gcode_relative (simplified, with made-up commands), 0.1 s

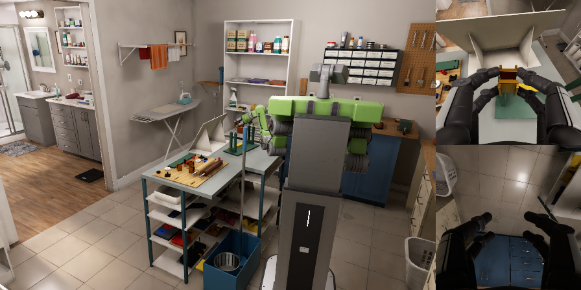R 484 -197 119, 26 0 -97, 0 100 0, 51, tips 18 -33 147, 18 33 146, -18 33 146, -18 -33 146. L 623 577 256, 35 75 -56, 90 -43 0, 23, tips 18 19 146, 18 -20 146, -18 -20 146, -18 19 146. Base. Camera -1506 73 896, 89 28 -35, 30 -95 1

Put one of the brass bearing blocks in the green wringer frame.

T1 G91 G1 X0.0 Y0.4 Z0.1 A0.0 B0.0 C0.0 S50.6
T2 G91 G1 X-0.7 Y8.4 Z1.7 A0.1 B0.1 C0.6 S7.8
